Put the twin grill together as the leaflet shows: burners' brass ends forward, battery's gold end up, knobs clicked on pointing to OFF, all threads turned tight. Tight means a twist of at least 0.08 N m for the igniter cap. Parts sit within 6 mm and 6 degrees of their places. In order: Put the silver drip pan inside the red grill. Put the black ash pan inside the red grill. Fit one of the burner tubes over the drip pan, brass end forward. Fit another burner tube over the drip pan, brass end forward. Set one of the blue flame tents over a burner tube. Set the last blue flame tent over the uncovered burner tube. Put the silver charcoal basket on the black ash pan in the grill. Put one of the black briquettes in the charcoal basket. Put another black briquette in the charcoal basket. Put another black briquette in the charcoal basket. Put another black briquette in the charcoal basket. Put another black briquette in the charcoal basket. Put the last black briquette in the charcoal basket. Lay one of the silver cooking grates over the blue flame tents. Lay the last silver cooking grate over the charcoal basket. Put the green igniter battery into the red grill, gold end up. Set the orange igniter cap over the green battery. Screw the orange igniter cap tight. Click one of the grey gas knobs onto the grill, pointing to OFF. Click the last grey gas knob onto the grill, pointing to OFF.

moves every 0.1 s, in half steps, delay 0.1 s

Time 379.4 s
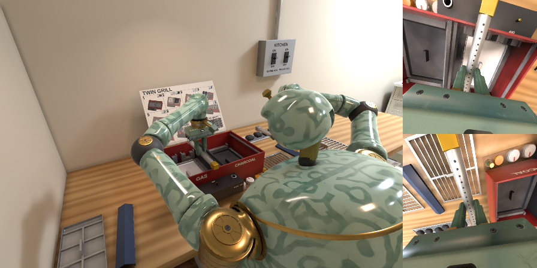C525 R579610460491598519410500456019e653574438 L492614439500600500411501455019e456574378

L502498498
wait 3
L496502509
L488504521
L484508532498498502500
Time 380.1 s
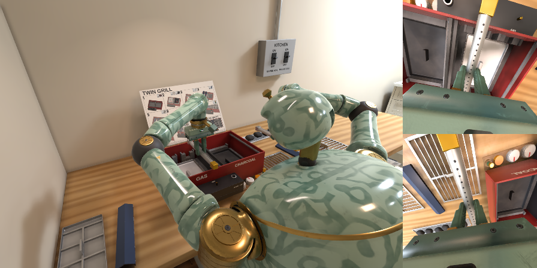C525 R579610460491598519410500456019e653574438 L491614441501600500411501455019e458575379

L481508538
L484506532
L489506518
L495516507
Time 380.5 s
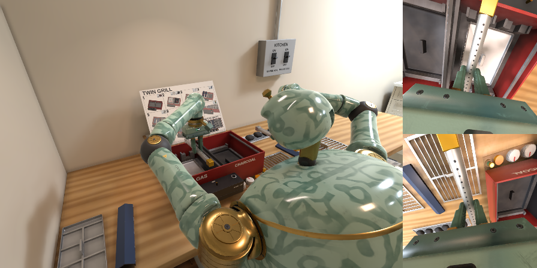C525 R579610460491598519410500456019e653574438 L487617448500600499411499455019e462576383

L498530502
L500548500
L502560498e488548500
L502554498e490544500
